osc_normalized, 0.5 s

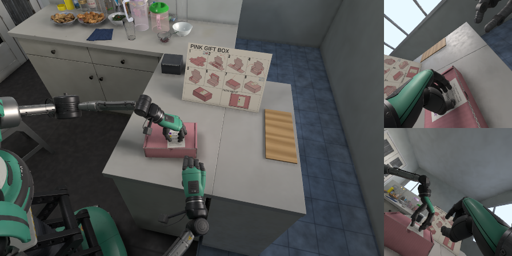R 587 -175 967, 43 80 -42, 19 38 91, 9, tips 15 29 124, 16 64 125, 6 43 75, -10 40 66, -21 39 60. L 630 -8 889, 2 -1 -100, -87 49 -2, 24, tips 15 -27 124, 21 -66 126, 4 -66 125, -13 -67 122, -28 -69 110. Base. Camera 354 -538 1672, 36 53 -76, 84 -54 2

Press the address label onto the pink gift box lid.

[0.000, 0.000, 0.000, 0.000, 0.000, 0.000, 0.80, 0.000, 0.000, 0.000, 0.000, 0.000, 0.000, 0.000, 0.000, 0.000, 0.000, 0.000, 0.000, 0.000, 0.000, 0.000, 0.000, -0.003, 0.014, 0.000, -0.006, 0.001, 0.50, 0.000, 0.000, 0.000, 0.000, 0.000, 0.000, 0.000, 0.000, 0.000, 0.000, 0.000, 0.000, 0.000, 0.000, 0.000, 0.000, 0.000, 0.000]
